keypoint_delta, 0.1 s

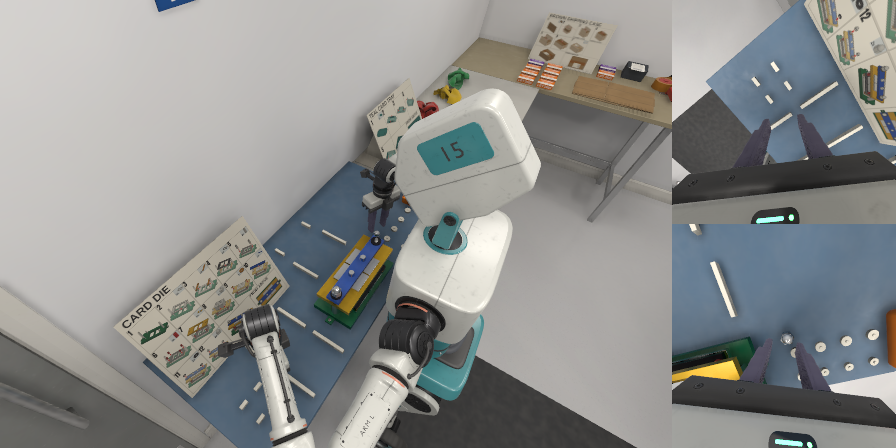R 165 944 826, 0 100 -1, 83 1 55, 44. L -139 895 298, 0 100 0, -49 0 87, 50. Base. Camera 1896, 1 75 66, 100 -2 0

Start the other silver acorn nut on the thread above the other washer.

R502509505503499497497499505 L499499500501501500501501500
